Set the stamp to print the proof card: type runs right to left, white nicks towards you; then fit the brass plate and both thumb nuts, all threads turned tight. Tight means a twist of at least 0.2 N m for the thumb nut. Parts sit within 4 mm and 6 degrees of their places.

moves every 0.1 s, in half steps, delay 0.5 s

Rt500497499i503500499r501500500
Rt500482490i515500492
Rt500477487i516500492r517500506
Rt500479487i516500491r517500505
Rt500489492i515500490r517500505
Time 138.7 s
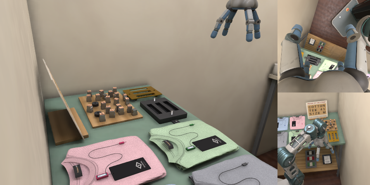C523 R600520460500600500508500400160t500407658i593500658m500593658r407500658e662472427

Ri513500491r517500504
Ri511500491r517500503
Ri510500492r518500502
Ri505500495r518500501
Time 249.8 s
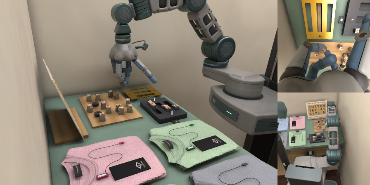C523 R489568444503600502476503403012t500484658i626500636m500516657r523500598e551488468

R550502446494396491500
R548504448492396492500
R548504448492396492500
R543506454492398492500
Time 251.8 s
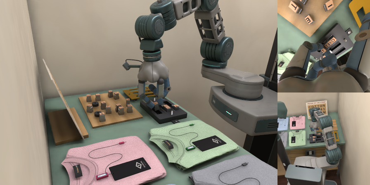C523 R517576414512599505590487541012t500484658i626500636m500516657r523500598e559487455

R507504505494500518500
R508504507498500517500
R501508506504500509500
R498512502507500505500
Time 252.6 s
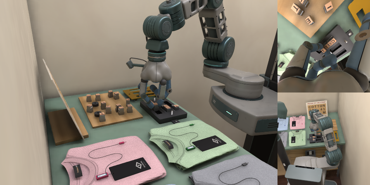C523 R517577414502600503591497542012t500484658i626500636m500516657r523500598e564485457

hold
Rt500494500m500506500
Rt500491500m500507500
Rt500489499
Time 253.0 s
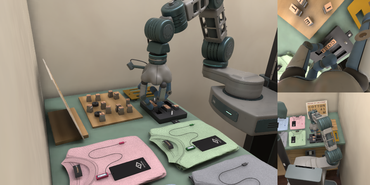C523 R517578414501600507591497541012t500484658i626500636m500516657r523500598e565485455

Rt500496500
Rt500502500m500499500
Rt500505501m500498501
Rt500504500
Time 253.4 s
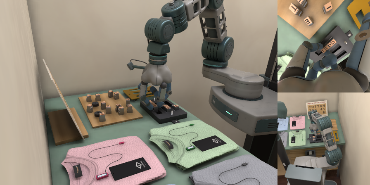C523 R517578414501600507591496541016t500482658i626500636m500517657r523500598e565485455

hold
hold
R500482500t500501500
R498466500
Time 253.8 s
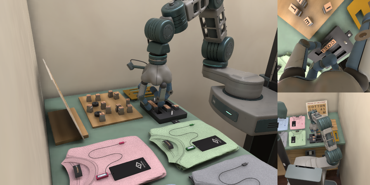C523 R517578415501600507591496541026t500476658i626500636m500521657r523500598e565485455

R485466499498506500500
R469476497498512500500
R439484493496522501500
R412490491496532501500
R387494490497536503500e426542473
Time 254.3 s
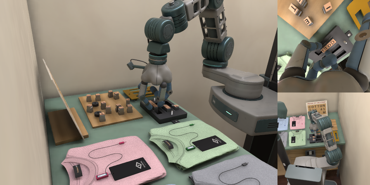C523 R517577415501600507591496541021t500479658i626500636m500520658r523500598e565485455

R375498489495536503500
R381502490495536503500
R395506490495534503500
R426512492497528503500
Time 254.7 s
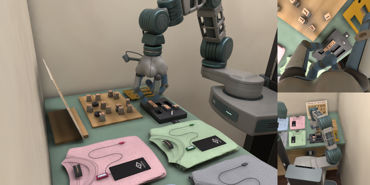C523 R510571414501600505594498533020t500480658i626500636m500520658r523500598e561485455

R456514495497518503500
R479510498498508502500
hold
hold
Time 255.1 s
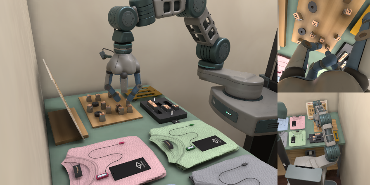C523 R486571412501600502600499507020t500480658i626500636m500520658r523500598e544494450

hold
hold
hold
hold
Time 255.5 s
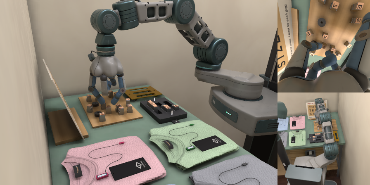C523 R474573411500600500600500493020t500480658i626500636m500519658r523500598e536499447

R502500498500496500500
R503502497500490500500
R503514497
R502524500
R500526500
R498518500
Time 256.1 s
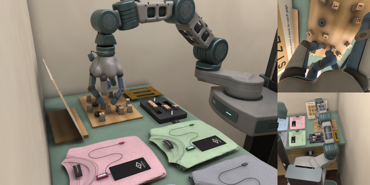C523 R474573411500600500600500493020t500480658i626500636m500519658r523500598e536499447

R500510500
hold
R500500500
hold
